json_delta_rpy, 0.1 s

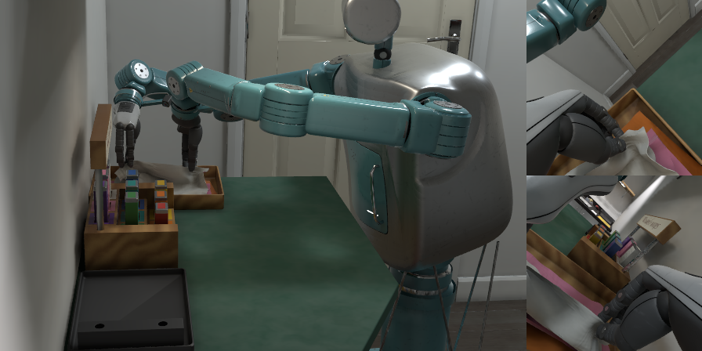R 680 -156 870, 10 26 -96, 33 90 28, 0, tips 16 32 124, 24 45 124, 5 46 126. L 537 -133 859, 3 18 -98, 14 97 19, 0, tips 16 -48 123, 21 -61 124, 4 -57 125. Base. Camera 883 1522 1416, -28 -90 -32, -96 29 4

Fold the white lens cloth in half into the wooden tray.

{"right": {"position": {"x": -0.5, "y": -3.7, "z": -0.9}, "rotation": {"roll": -0.4, "pitch": 0.1, "yaw": -0.3}}, "left": {"position": {"x": -0.5, "y": -2.4, "z": -0.6}, "rotation": {"roll": -0.8, "pitch": -0.1, "yaw": 0.0}}}
